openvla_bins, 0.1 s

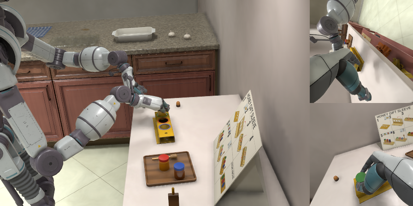R 32 29 1885, 37 32 87, 89 15 -44, 21, tips 21 30 153, 22 87 154, 9 56 78. L -59 -36 2011, 71 60 36, 2 -53 85, 74, tips 21 6 153, 22 -122 154, 9 -54 93. Camera 1815, -7 -89 -45

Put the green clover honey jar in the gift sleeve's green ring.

128 129 129 128 128 128 11 128 128 128 128 128 128 128 128 128 128 128 128 128 128 128 159 128 128 128 128 128 128 128 128 128
